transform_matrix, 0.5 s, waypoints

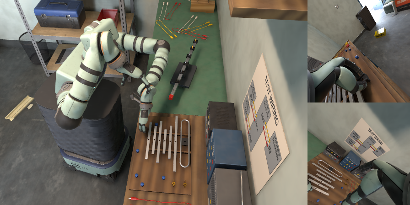R 483 -266 455, 0 0 -100, 100 0 0, 81, tips 13 -10 103, 18 89 104, 3 90 105. L 461 -162 43, 0 0 -100, -21 98 0, 17, tips 13 -24 104, 18 -53 105, 3 -53 105. Base. Camera 750 -877 1134, -20 62 -76, 95 30 -1
right matrix: 0.002 1.000 -0.003 0.483 1.000 -0.002 0.004 -0.266 0.004 -0.003 -1.000 0.455; gripper: 0.081; thumb: 0.013 -0.010 0.103; index: 0.018 0.089 0.104; middle: 0.003 0.090 0.105
left matrix: -0.978 -0.208 -0.002 0.461 -0.208 0.978 0.002 -0.162 0.001 0.002 -1.000 0.043; gripper: 0.017; thumb: 0.013 -0.024 0.104; index: 0.018 -0.053 0.105; middle: 0.003 -0.053 0.105
base: 0.000 0.000 0.000

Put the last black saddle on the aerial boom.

right matrix: 0.002 1.000 -0.003 0.483 1.000 -0.002 0.002 -0.265 0.002 -0.003 -1.000 0.455
left matrix: -0.999 -0.036 0.004 0.521 -0.036 0.999 -0.007 0.006 -0.003 -0.007 -1.000 0.134; gripper: 0.002; thumb: 0.014 -0.043 0.097; index: 0.017 -0.039 0.100; middle: 0.003 -0.045 0.102
